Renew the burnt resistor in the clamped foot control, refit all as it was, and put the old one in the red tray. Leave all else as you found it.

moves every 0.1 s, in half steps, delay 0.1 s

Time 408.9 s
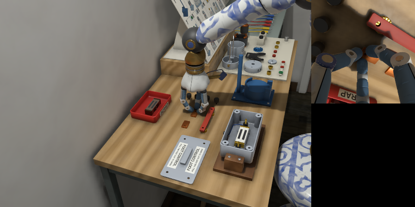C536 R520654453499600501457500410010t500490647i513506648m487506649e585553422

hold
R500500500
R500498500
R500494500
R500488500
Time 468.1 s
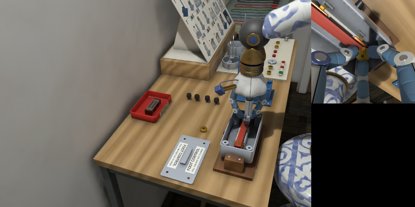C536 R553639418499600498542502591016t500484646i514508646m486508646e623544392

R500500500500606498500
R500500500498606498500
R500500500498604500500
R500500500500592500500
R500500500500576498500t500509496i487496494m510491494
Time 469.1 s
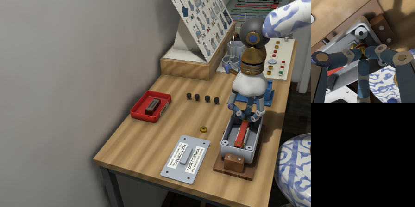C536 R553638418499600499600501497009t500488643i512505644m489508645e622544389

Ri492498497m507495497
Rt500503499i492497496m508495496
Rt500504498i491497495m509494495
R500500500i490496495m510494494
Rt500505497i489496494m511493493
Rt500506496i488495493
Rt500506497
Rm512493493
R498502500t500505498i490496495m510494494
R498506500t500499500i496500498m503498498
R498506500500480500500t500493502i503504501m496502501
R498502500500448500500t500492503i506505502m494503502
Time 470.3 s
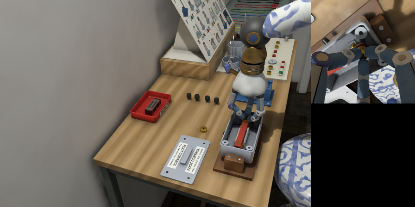C536 R553638418499600499600501500009t500488644i512505644m489507645e622544389

R498500500500420500500t500490504i507506503m493504503
R500496500500400502500i506505503m494503502
R500494500500392502500t500498500i502502501m497501500
R500498500502390502500t500501500i500499500m500500499
R500500500502390502500
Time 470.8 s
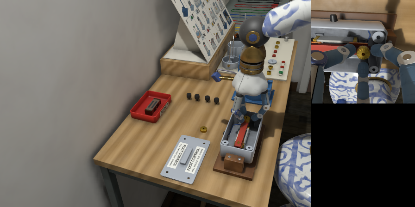C536 R553637417499600499566502575027t500479647i518511647m482511647e624544392

R502500500500390502500t500501500m501500500
R500500500500390502500
R500502502500390502500
R500504500502400500500
R500508500502414500500
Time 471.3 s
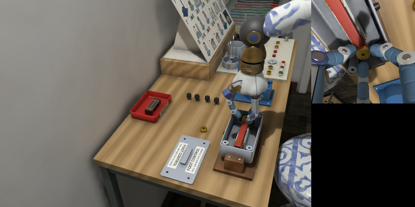C536 R553638418499600498469501595025t500480647i518510647m483511646e624544394

R500506500500440500500
R500502502500474500500
Rm498502501
hold
Rt500501500i499500500
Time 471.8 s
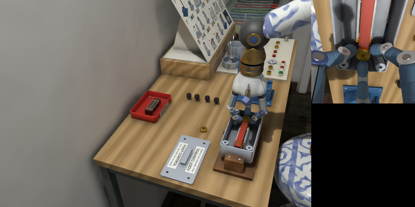C536 R553638417499600499437500578023t500480647i518510647m484508646e624544395

R500502500t500506500i495498500
hold
Ri495497500m498502501
Rt500505497i494497496m505497498
R500502502498518500500t500509495i488493493m512494495
R500502502498544500500t500513493i484491490m516491492
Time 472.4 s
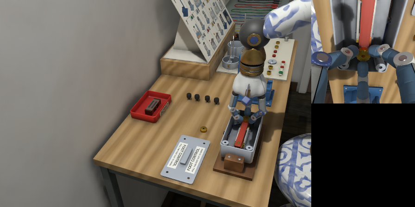C536 R553639417499600499439500579018t500484647i515508647m485508645e624544395

R500500502500566500500
R500500500500584500500i484494492m513491493
R500502500500592498500t500508496i487498494m507494496
R500506500498594498500t500503498i491498496m506496496
R500506500498596498500t500504498i490497495m507495496
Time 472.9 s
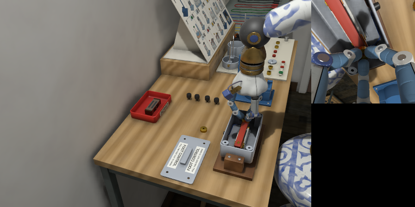C536 R553638418499600499505501600009t500489644i512504644m489508644e624544393

R500506500500594498500t500505498i489497495m508493495
R500506500500594498500t500506497i487498494m509492494
R502506500500594498500t500506497i486498493m509490493
R502506500498594498500
R502506500498594498500
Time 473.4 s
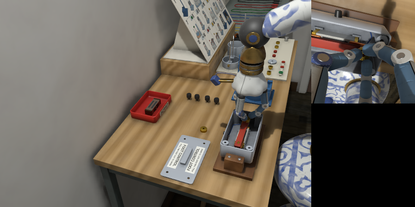C536 R552638417499600499580502560011t500490643i515498644m492513644e623544391

R502506500500588498500
R502504500500578498500
R502504500500552498500
R504504501500524498500
hold
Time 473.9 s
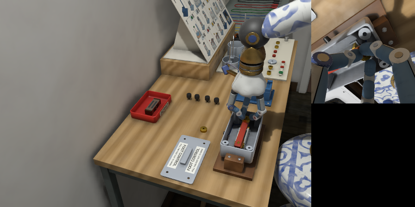C536 R552638418498600499600502499011t500491642i514495643m495516643e623544390

hold
R500500500500500500500
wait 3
R502502500i489501495m506488495
R504502499t500501500i492503497m504490497
Rt500495503i499507501m497494501
R504500501t500490504i505510504m491498503
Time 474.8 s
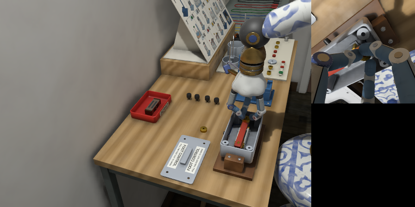C536 R552638418498600499600502498011t500491643i514494642m495516643e623544390

R502486500500500498500t500489504i507511504m489499503
R498472500500494498500t500488504i503513503m489497503
R493472503500470500500t500495501i501508501m494497501
R487480505500446500500t500499500
R478490507500428500500t500502499
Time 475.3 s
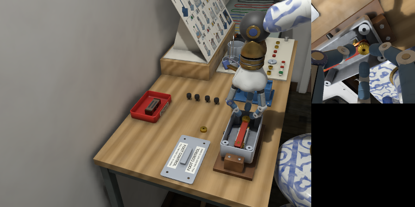C536 R552633418498600499599502514026t500478647i518510647m483511646e623544390

R471496510500414502500
R469500511502410502500t500501500i500499500
R466502513502408500500
R467504511500410500500
R469506511500410502500
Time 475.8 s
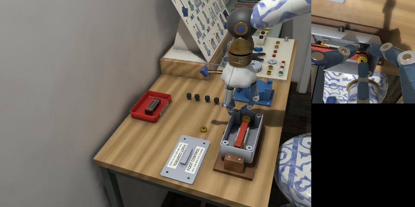C536 R543632421500600499557501582025t500480647i518510647m482510646e616543398

R471506512502410502500
R469508511502410502500
R469510509500410502500
R471510510500410500500
R471510512502410500500
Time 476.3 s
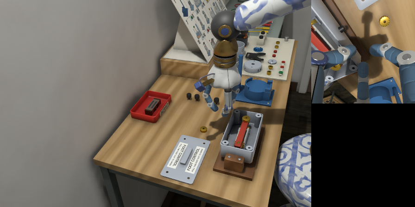C536 R535635424499600499474501597025t500480647i518510647m482510646e608544405

R469512509502410502500
R471512510500408502500
R473512510500410500500
R473516510502410500500
R474518508502412500500
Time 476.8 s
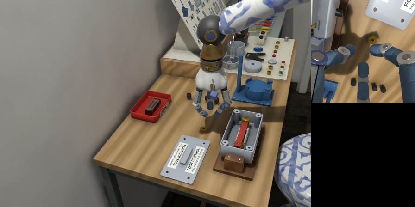C536 R527638427500600500410500543025t500480647i518510647m482510646e600546411

R480516506500426500500
R488514506500444500500
R495508503500470502500
hold
R500500500500498500500
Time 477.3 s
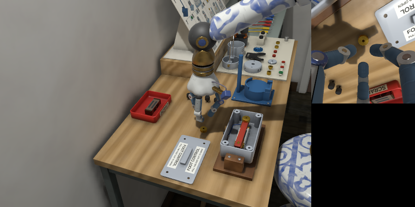C536 R523642428499600500400499493025t500480647i518510647m482510646e597547414

R500500500500500500500
hold
R500502498
R500510498
R500520498e489502493
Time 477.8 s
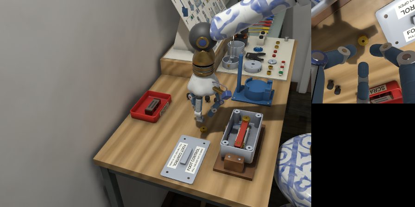C536 R523642428499600500400499493025t500480647i518510647m482510646e597547414

R500526500498500498500e483502484
R500528498e482504481
R500524500502500500500e486502480
R500516502e492500482
R500508502e494500488
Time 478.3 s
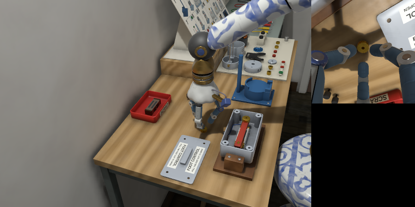C536 R523649428500600500400500493025t500480647i518510647m482510646e592548409

hold
hold
hold
R500512498t500497500i502502500m497501500
R500524498
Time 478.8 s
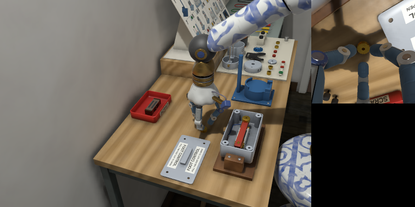C536 R523650428500600500400500493025t500480647i518510647m482510646e592548409

R500526500i502502500
R500520500500500502500
R500510500
hold
R500500500
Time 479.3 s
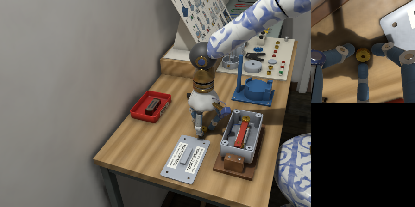C536 R523655428499600500400499493030t500477647i520512647m480511646e590549409

hold
Rt500503500i498498500m502499500
Rt500505500i496497500m507496500
Rt500505500m504498500
Rt500505500i495498500m504498500
Rt500505500i495498500m504498500
Rt500501499i498499499m502499499
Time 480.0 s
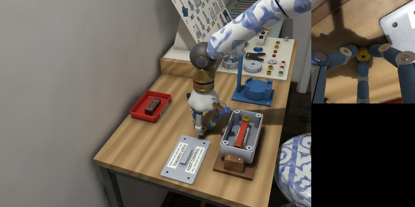C536 R523655428499600500400499493019t500483647i516509647m484509647e590549409

Rt500504498i495497497m506497497
Rt500507496i491494494m510494494
Rm509495495
R500496500i491496496
R500494500
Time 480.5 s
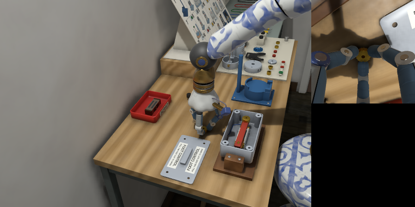C536 R523655428499600500400499493017t500484646i515508646m486508646e590549409

R500490500
R500486500
R502482500
R502482500
R500488500
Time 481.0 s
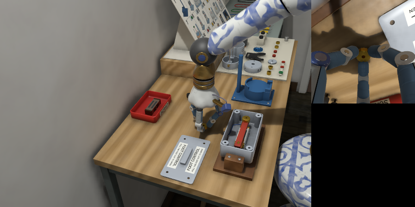C536 R523651428499600500400499493017t500484646i515508646m486509646e592548409

hold
hold
Rm507494496
R500498500500496500500
R500486498500474500500
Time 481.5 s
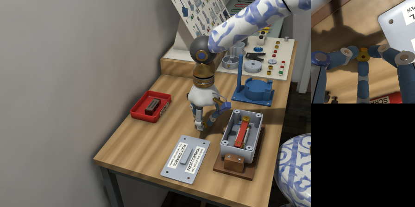C536 R523650428499600500400499492017t500484646i515508646m486508646e592548409

R503472495500450500500
R509462486500430500500
R514460476500416498500
R517462471500410498500
R520466468500410500500
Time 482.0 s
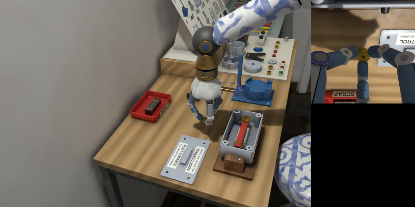C536 R526641423499600500428500431017t500484646i515509646m485508646e599546407

R522470464500408500500
R523474462500408500500i492495496m508495496
R521478462500410498500
R523478460500410498500
R524480458498410500500
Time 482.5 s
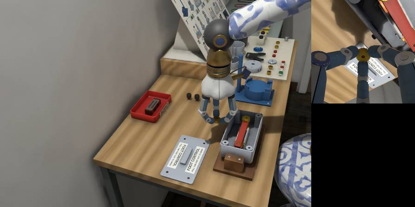C536 R532634413499600501506501400017t500484646i515508646m486508646e608544402

R524482456498408500500
R524486458500408500500
R524488458500410500500
R526490457500410498500
R524494458500412498500
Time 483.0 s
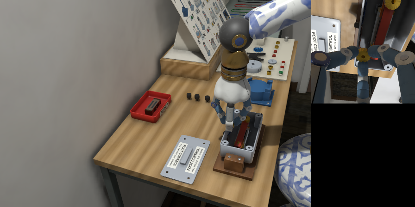C536 R539630400499600501581501441017t500484646i515508646m486508646e617543399

R520502468498426500500
R515508477498444500500
R507506487500470500500
hold
R500500500
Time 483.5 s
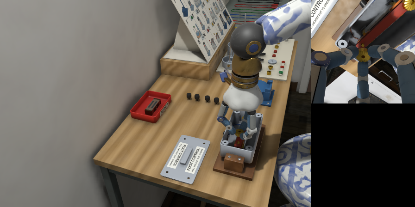C536 R542631395499600500598501480017t500484646i515508646m486508646e620543398

hold
R500502500
R500514500498498500500
R498526502
R498524502500498500500
R500518500
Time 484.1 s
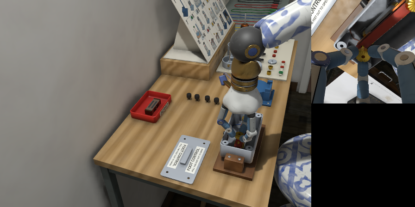C536 R542635395499600500598501481017t500484646i515508646m486508646e618543399

R502516500
R500514500
R500508500
hold
hold
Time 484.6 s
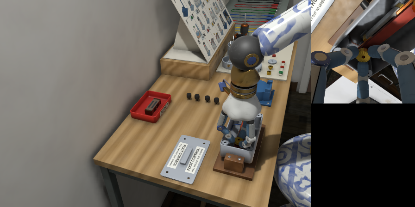C536 R542639395499600500598501481017t500484646i515508646m485508646e617543399

R500500500t500508496i491493495m511494495
R500500500500506500500i490493494m511494494
R500500500500532500500t500509496
R500500500500560500500
R500500500500584500500i489495495m510492495
R502500500500600500500
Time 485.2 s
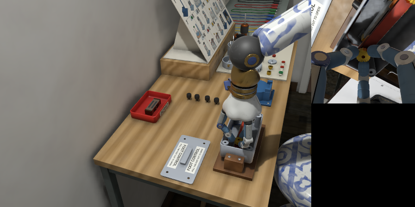C536 R542639395499600500587501451017t500484646i515507646m487509645e617543399

R502500500500606500500
R500500500500606500500
R500500500498604500500
R500500500498606500500
R500500500500606498500
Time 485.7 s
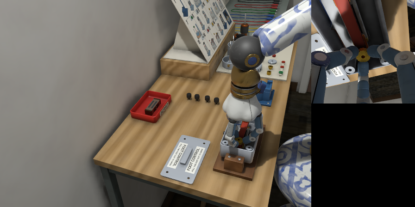C536 R542639395499600499506500400017t500484646i515507646m486508646e617543398

R500500500500606498500
R500500500500606500500
R500500500500606500500
R500500500500606500500
R500500500500606500500
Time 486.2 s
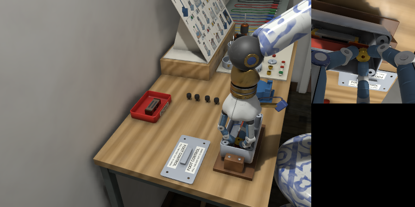C536 R542639395499600500419500442017t500484646i515507646m486508646e617543398

R500500500500606500500
R500500500500606500500i489496495m509491494
R500500500500606500500
R500500500500606500500
R500500500500606500500
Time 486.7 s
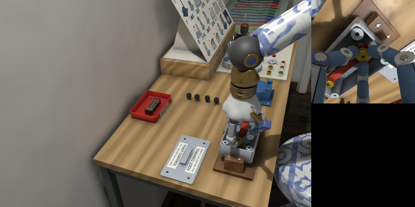C536 R542639395500600500408500538017t500484646i515508646m486508646e616543398

R500500500500606500500
R500500500500606500500
R500500500500606502500
R500500500500606502500
R500498500500606500500
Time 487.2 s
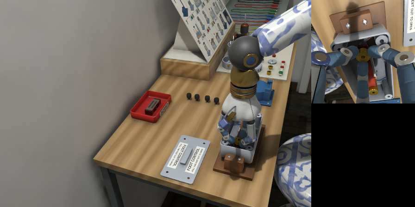C536 R542639395499600500483500599017t500484646i514508646m485508646e617543397

R500500500500606500500
R500500500500606500500
R500498500500608500500
R500500500500604500500
R500500500500592500500m511493494
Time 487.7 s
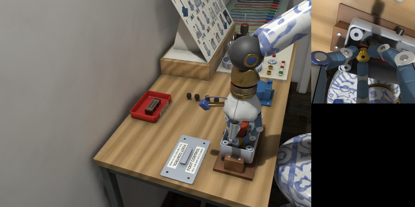C536 R542639395499600500575501566017t500484646i514508646m485508646e617543397

R500498500500574500500
R500498500500544500500
R500500500500514500500
hold
hold
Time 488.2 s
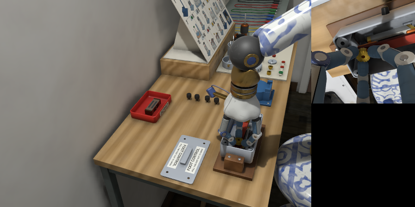C536 R542639395499600500596501527017t500484646i514508646m486508646e617543396

R500498500500500500500t500506497i492496496m508494495
R500498500500496500500t500502499i497499499m503498499
R500496500500466500500t500499500i501500500m499500500
R500492500500434500500t500499500i501501500m499501500
R500492500500410500500t500499500
R502494500500394500500
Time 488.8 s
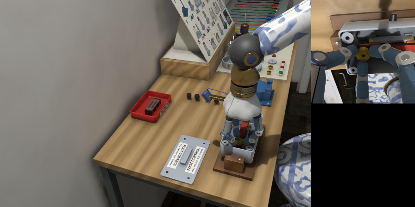C536 R542637395499600500576501565020t500482646i516509646m484509646e617543397

R502496500500386500500t500499500i501500500m499500500
R500498500500386500500t500499500i501501500m499501500
R500500500500386500500t500499500m498501500
R500500502500386500500t500499500
R500500502500386500500i501500500
